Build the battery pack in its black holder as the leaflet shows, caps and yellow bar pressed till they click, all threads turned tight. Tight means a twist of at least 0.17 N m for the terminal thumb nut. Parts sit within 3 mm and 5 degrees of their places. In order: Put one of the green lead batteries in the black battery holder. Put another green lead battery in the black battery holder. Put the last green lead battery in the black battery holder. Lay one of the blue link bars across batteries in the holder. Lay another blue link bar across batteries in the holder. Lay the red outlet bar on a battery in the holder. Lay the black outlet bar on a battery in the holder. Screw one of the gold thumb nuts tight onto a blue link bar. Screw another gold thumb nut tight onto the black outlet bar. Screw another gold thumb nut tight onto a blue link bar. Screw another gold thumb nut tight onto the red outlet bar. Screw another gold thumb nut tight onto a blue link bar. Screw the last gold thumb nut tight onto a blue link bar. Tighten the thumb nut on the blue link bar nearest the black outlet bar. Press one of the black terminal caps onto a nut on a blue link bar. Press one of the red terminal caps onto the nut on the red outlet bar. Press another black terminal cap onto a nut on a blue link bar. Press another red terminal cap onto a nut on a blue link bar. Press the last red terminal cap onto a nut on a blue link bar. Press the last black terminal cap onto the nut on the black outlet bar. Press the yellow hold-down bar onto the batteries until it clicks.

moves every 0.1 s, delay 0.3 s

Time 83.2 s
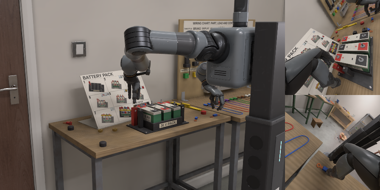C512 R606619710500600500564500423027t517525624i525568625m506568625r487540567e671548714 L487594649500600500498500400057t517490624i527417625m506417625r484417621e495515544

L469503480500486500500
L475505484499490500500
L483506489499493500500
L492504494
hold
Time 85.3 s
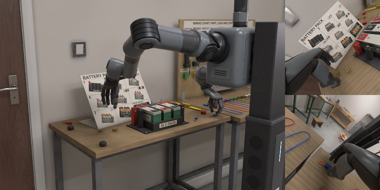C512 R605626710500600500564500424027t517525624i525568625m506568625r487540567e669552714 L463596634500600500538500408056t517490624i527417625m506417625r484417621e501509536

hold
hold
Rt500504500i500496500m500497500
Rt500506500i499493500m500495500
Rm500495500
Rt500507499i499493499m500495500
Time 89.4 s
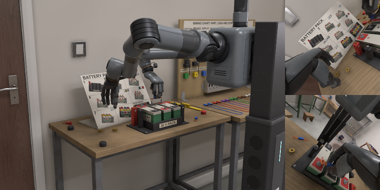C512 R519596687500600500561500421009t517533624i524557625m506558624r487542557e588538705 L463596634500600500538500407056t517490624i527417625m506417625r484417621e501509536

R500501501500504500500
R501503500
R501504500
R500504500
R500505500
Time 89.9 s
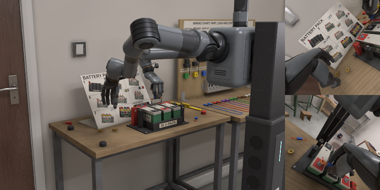C512 R519597687500600500557500418009t517533624i524557625m506558624r487542557e589538706 L463596634500600500538500408056t517490624i527417625m506417625r484417621e501509536

R500505500
R500505500
R500506500
R500506500
R500506500t501520493i499488495m500493497r500501500
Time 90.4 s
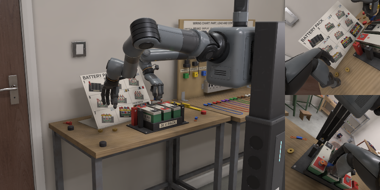C512 R519599687500600500556500417009t517533624i524558625m506558624r487542557e589539706 L463596634500600500538500407056t517490624i527417625m506417625r484417621e501509536

R499499500
hold
hold
R500500499
hold
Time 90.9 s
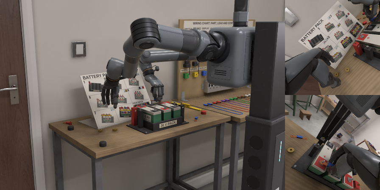C512 R519601688500600500556500417009t516533624i524557625m506558624r486543557e589539705 L463596634500600500538500407056t517490624i527417625m506417625r484417621e501509536

hold
hold
R500499500
R499498500500501500500
R499499500500503500500
R500500500500503500500
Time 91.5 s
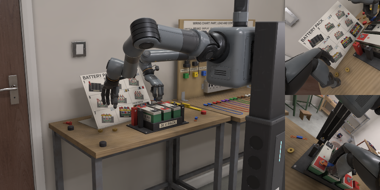C512 R519601687500600500556500417009t516533623i524557625m506558624r486543557e589539705 L463596634500600500538500407056t517490624i527417625m506417625r484417621e501509536

R499502501500502500500
R498503501
R498502500
R498502498
R499502497
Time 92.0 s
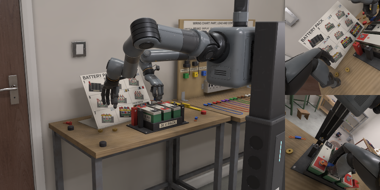C512 R519600688500600500553500415009t516533623i524557624m506559624r486543557e589540706 L463596634500600500538500408056t517490624i527417625m506417625r484417621e501509536

R500502497
R501502498
R502502498
R502502499
R501502501
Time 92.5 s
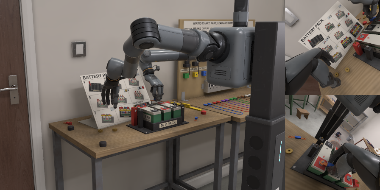C512 R519601687500600500553500415009t516533623i524557624m506558624r486543557e589540706 L463596634500600500538500407056t517490624i527417625m506417625r484417621e501509536

R500501503t504519493i499488496m500492497
R499501503
R498502502
hold
R499502501
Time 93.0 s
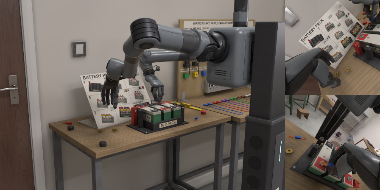C512 R519601687500600500553500415009t515533623i524557625m506559624r486543557e590540706 L463596633500600500538500408056t517490624i527417625m506417625r484417621e501509536

R499503500
R499505500
R499500501
R500500501
hold
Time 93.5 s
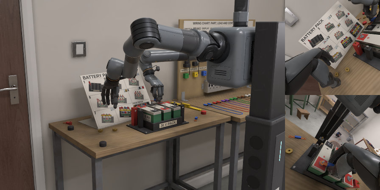C512 R519601687500600500553500415009t516533623i524558625m506560624r486543557e589540706 L463596633500600500538500408056t517490624i527417625m506417625r484417621e501509536

hold
hold
hold
hold
R499499501
R499498501
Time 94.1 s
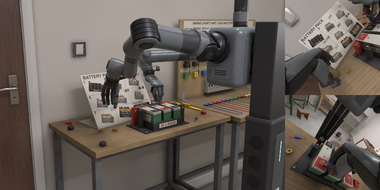C512 R519601687500600500553500415009t516533623i524558625m506560625r486543557e589540706 L463596633500600500538500407056t517490624i527417625m506417625r484417621e501509536

R499498501500502500500
R499499501500503500500
R499501502500502500500
R499503503
R498503501
R498502498t503518494i499486494
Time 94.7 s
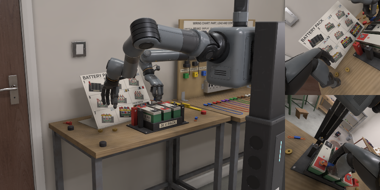C512 R519600688500600500551500414009t516533623i524558625m506559624r486543557e590540706 L463596634500600500538500408056t517490624i527417625m506417625r484417621e501509536

R499501496
R500502495
R502502496
R503502497
R504502499t502520493i499488495m500495498
